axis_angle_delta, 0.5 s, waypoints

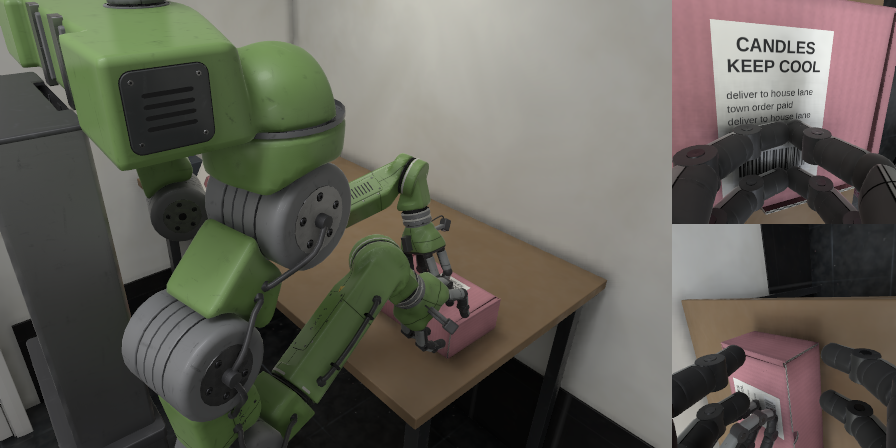R 430 -146 935, 67 3 -74, -74 4 -67, 50, tips 18 -33 147, 18 33 147, -18 33 147, -18 -33 147. L 547 -7 871, 2 -37 -93, 3 -93 37, 0, tips 19 7 147, 18 -4 144, -18 -3 145, -18 8 148. Base. Camera -160 -624 1541, 52 70 -49, 81 -59 0

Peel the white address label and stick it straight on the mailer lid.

right position: 0.1 0.0 0.0; gripper: 5.0; thumb: 0.0 0.0 0.0; index: 0.0 0.0 0.0; middle: 0.0 -0.1 0.0; ring: 0.0 0.0 0.0
left position: -0.6 4.2 6.6; rotation: 1.00 0.09 0.01 4.6; gripper: 3.1; thumb: 0.0 1.7 -0.1; index: 0.0 -2.3 0.3; middle: 0.0 -2.4 0.2; ring: 0.0 2.0 -0.1
base: 0.0 0.0 0.0
